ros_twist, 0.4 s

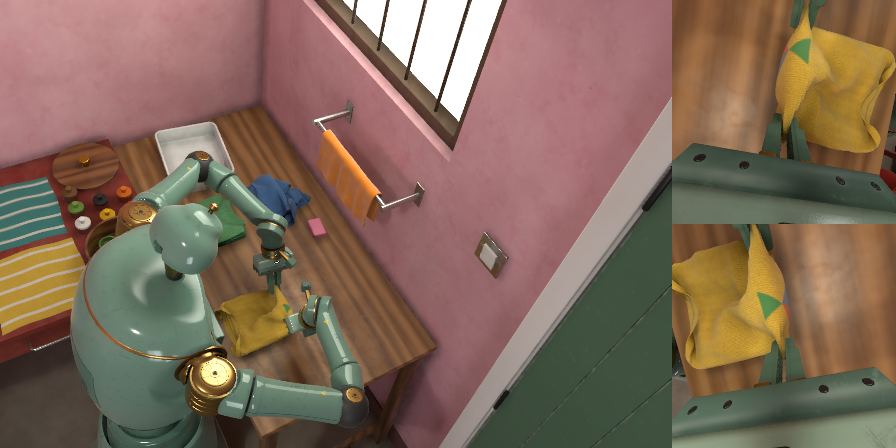R 431 -45 42, -8 38 -92, 100 -2 -10, 6. L 432 94 46, -10 -37 -93, -100 4 9, 9. Base. Camera -93 -833 1672, 39 51 -77, 87 -48 12

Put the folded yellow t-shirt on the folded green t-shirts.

right_twist: {linear: {x: -0.032, y: 0.001, z: 0.140}, angular: {x: 0.00, y: -0.07, z: -0.02}}
right_gripper: {position: 0.001}
left_twist: {linear: {x: -0.030, y: 0.005, z: 0.130}, angular: {x: 0.00, y: -0.06, z: -0.02}}
left_gripper: {position: 0.005}
cmd_vel: {linear: {x: 0.000, y: 0.000}, angular: {z: 0.000}}
